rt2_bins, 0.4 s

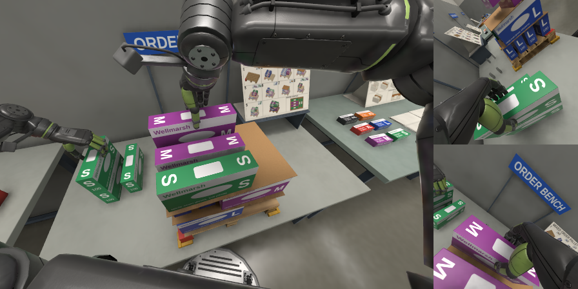R 407 118 425, 0 1 -100, 90 44 1, 46, tips 16 14 124, 21 75 126, 4 75 125, -13 75 122, -28 83 110. L 392 555 201, 0 0 -100, -41 91 0, 58, tips 15 -11 124, 21 -83 125, 4 -84 125, -13 -84 122, -27 -83 111. Base. Camera 102 15 656, 67 9 -73, 14 -99 0

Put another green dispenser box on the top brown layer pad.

0 126 128 95 128 128 128 171 127 122 130 128 132 129 128 131 129 128 129 128 128 128 128 127 128 127 128 129 128 161 128 124 128 128 134 128 128 134 128 128 133 128 128 124 128 128 128 128
